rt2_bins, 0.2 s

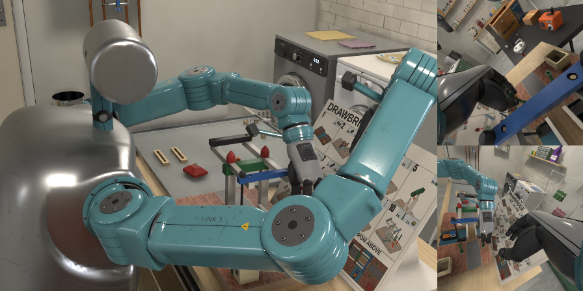R 507 -275 292, -27 27 -93, 71 71 0, 32, tips 15 23 124, 21 70 125, 4 70 125. L 488 -152 121, 0 0 -100, 1 100 0, 7, tips 15 -36 124, 21 -58 125, 3 -58 125. Base. Camera -45 -976 673, 36 85 -39, 92 -38 1

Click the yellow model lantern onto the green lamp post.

0 128 128 128 128 128 128 170 128 128 128 128 128 128 128 128 128 128 128 124 128 128 128 255 128 130 129 128 126 129 128 128 128 128 128 128
